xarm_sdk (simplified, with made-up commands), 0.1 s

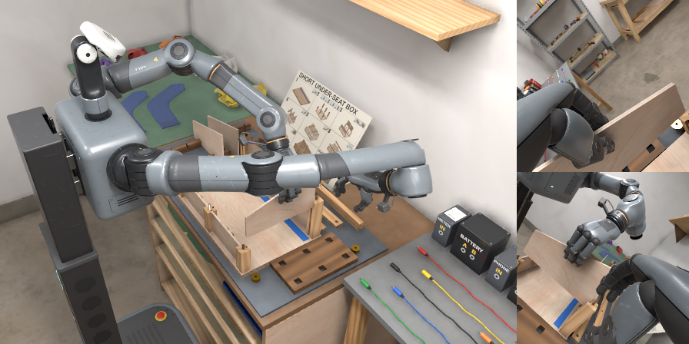R 546 -448 300, -5 31 -95, -17 93 31, 46, tips 17 16 123, 26 78 125, 6 78 125, -13 40 66. L 433 -300 250, 0 -5 -100, 14 99 -5, 0, tips 17 -37 123, 24 -54 125, 6 -52 124, -13 -50 121. Base. Camera -204 -1165 1196, 42 66 -62, 84 -54 1
right.set_servo_cartesian([545.5, -447.6, 300.4, 161.7, 0.6, -170.0])
right.set_gripper_position(406)
right.move_thumb(17.2, 15.7, 123.3)
right.move_index(26.4, 77.8, 124.9)
right.move_middle(5.6, 78.1, 124.8)
right.move_ring(-13.1, 40.3, 66.5)
left.set_servo_cartesian([432.6, -300.1, 249.8, -176.9, 0.2, 172.2])
left.set_gripper_position(0)
left.move_thumb(17.2, -37.0, 122.8)
left.move_index(24.1, -54.3, 125.0)
left.move_middle(5.6, -52.5, 123.6)
left.move_ring(-12.8, -49.9, 120.6)
base.move(0.0, 0.0, 0.0)

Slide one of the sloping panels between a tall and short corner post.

right.set_servo_cartesian([545.4, -447.2, 300.6, 161.7, 0.6, -170.0])
right.set_gripper_position(405)
right.move_thumb(17.1, 15.9, 123.3)
right.move_index(26.6, 77.8, 124.9)
right.move_middle(5.6, 77.6, 124.8)
right.move_ring(-13.2, 40.3, 66.6)
left.set_servo_cartesian([433.6, -299.5, 238.5, -177.2, 0.9, 172.2])
left.set_gripper_position(1)
left.move_thumb(21.4, -66.1, 109.3)
left.move_index(22.1, -33.3, 114.9)
left.move_middle(5.6, -45.1, 120.2)
left.move_ring(-12.9, -45.6, 118.7)
